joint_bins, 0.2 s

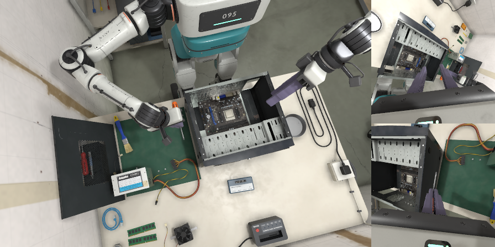R joints 85 69 -83 112 104 -80 -139, 410 -245 933, -1 34 -94, 1 -94 -34, 4. L joints 121 45 -95 104 -56 70 95, 446 70 1138, 14 -51 -85, 54 -68 50, 44. Torso joints 347. Base. Camera 609 -260 1802, -22 5 -97, 25 97 -1

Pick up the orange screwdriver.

134 117 134 116 140 116 142 1 126 126 127 130 125 124 130 88 128 128 128 128
